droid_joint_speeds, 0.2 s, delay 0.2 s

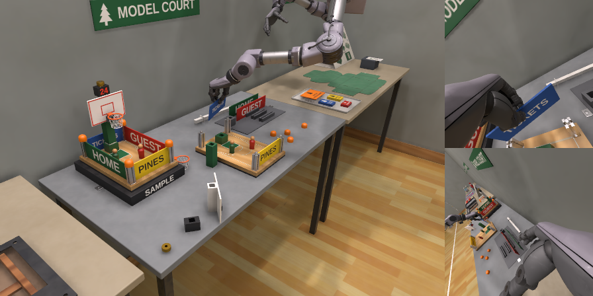R joints 1 50 128 97 -82 44, 349 -213 410, -57 67 -48, 82 38 -43, 96, tips 15 -12 123, 26 105 124, 5 106 125, -16 106 122, -40 102 103. L joints -10 50 92 62 -37 -16, 462 516 206, 14 -5 -99, -97 18 -15, 0, tips 15 -40 123, 21 -54 124, 5 -53 124, -12 -43 55, -28 -40 50. Torso joints 662. Base. Camera 20 1845 753, 26 -83 -49, -95 -31 1

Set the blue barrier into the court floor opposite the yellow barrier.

[0.00, 0.00, 0.00, 0.00, 0.00, 0.00, 0.00, 0.000, 0.000, 0.000, 0.000, 0.000, 0.000, 0.000, 0.000, 0.000, 0.000, 0.000, 0.000, 0.000, 0.000, 0.000, 0.46, -0.12, -0.79, 0.83, -0.52, -1.46, 1.00, 0.000, 0.000, 0.000, 0.000, 0.000, 0.000, 0.000, 0.000, 0.000, 0.000, 0.000, 0.000, 0.000, 0.000, 0.000, 0.000, 0.000, 0.000, 0.00]
